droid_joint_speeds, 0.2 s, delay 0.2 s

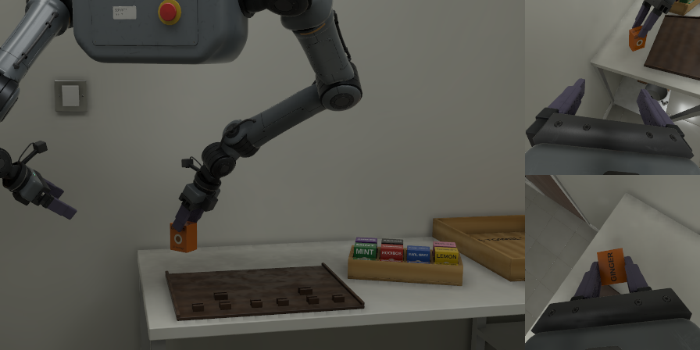R joints 54 11 -110 86 -24 -25 -112, 343 124 124, 13 51 -85, 97 -25 0, 43. L joints -54 -2 47 111 -66 8 155, 146 357 199, 74 -37 -56, -59 -75 -30, 94. Torso joints 657. Base. Camera -1354 -687 568, 93 33 -17, 33 -94 1

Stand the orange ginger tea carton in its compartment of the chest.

[-0.06, 0.28, 0.18, 0.41, -0.03, -0.56, 0.50, 0.56, 0.00, 0.00, 0.00, 0.00, 0.00, 0.00, 0.00, 0.00, 0.000, 0.000, 0.000, 0.00]
